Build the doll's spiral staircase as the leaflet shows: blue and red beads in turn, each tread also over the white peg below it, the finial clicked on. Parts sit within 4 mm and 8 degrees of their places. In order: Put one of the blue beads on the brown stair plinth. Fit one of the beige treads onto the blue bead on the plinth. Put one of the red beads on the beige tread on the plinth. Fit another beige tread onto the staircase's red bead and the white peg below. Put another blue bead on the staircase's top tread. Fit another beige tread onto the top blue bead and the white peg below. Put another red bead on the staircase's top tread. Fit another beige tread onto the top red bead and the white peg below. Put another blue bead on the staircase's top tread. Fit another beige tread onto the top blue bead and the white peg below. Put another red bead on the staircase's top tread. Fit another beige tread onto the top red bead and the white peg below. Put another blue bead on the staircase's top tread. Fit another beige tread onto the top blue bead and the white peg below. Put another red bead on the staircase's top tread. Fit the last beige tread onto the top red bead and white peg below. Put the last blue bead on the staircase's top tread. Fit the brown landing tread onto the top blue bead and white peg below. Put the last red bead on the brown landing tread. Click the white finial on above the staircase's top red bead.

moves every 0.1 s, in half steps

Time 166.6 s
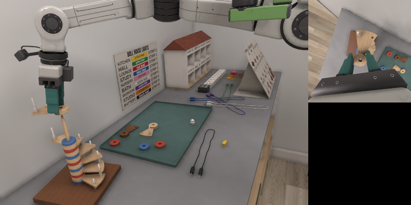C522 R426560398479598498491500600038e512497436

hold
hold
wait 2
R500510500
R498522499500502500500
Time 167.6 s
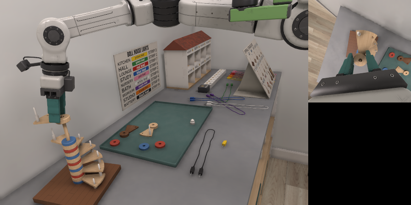C522 R425566397479598498491500600038e511501435

R499542502
R499532502
R499516502
hold
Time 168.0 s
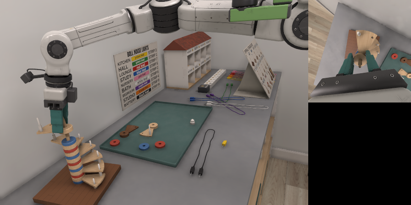C522 R425575397479598498491500600038e510505435

R499500502
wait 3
R499502502
R499506502
R499510502
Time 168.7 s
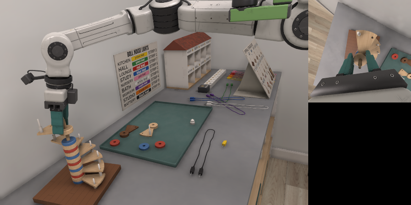C522 R425576397479598498491500600038e510505435

R499510502
R499510502
R499510502
R499510502
